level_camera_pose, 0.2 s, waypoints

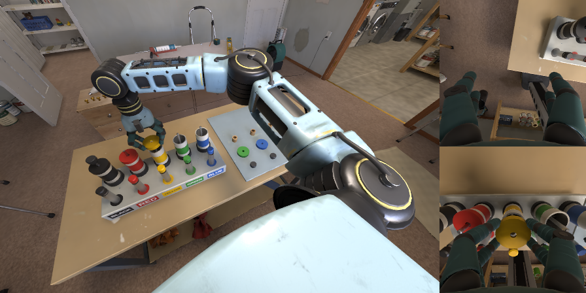R -239 391 330, 1 100 0, 90 -1 43, 37, tips 19 -26 130, 19 28 131, -19 30 131, -19 -28 131. L -519 267 32, 0 100 0, 81 0 58, 112, tips 19 66 131, 19 -66 131, -19 -66 131, -19 66 131. Base. Head -35 52. Camera 590, 0 79 62, 100 0 0
R440598333501600500590499543037t500500500i500500500m500500500r500500500 L370567258500600500581500558112t500500500i500500500m500500500r500500500 B500500500 E500500

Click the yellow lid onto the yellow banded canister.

R440601333500600500590500543023t499522492i502467487m502464485r502535485 E502500
